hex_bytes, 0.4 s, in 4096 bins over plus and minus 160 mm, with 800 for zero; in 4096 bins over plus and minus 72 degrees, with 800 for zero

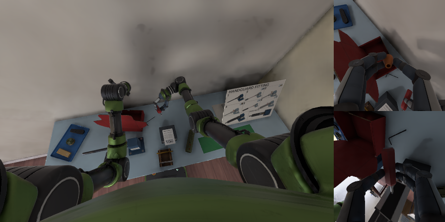R -59 780 433, -44 76 -49, 81 57 15, 19, tips 0 -17 143, 12 19 146, -12 19 146. L -279 637 445, -37 89 27, 55 -3 83, 13, tips 0 15 144, 12 -15 145, -12 -14 146. Base. Camera 961, 0 88 47, 100 0 0

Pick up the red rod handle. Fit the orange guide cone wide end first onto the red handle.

7AB6AB74492974A91DF7B8008008008008008008008008005BF9255947BF84C8B8FFF80081980E800800800800800800800800800
